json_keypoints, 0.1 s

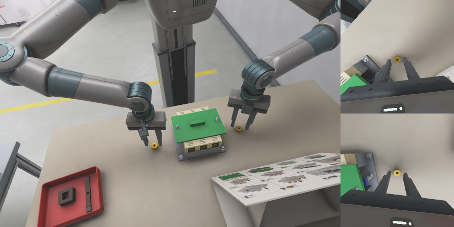R 457 -306 40, 0 0 -100, -38 -92 0, 44. L 519 48 40, 0 0 -100, 65 76 0, 44. Base. Camera 851 -314 676, -61 15 -78, 34 94 -9
{"right": {"points": [456.8, -305.6, 160.4, 469.2, -276.3, 40.3, 444.5, -335.7, 40.5]}, "left": {"points": [518.9, 48.0, 159.9, 539.7, 72.5, 39.8, 498.0, 23.4, 39.9]}, "base": [0.0, 0.0, 0.000]}

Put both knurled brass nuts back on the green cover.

{"right": {"points": [456.5, -305.7, 156.3, 469.1, -276.6, 36.2, 444.3, -336.0, 36.5]}, "left": {"points": [519.1, 48.1, 156.0, 540.0, 72.6, 36.0, 498.2, 23.4, 36.0]}, "base": [0.1, 0.0, 0.000]}
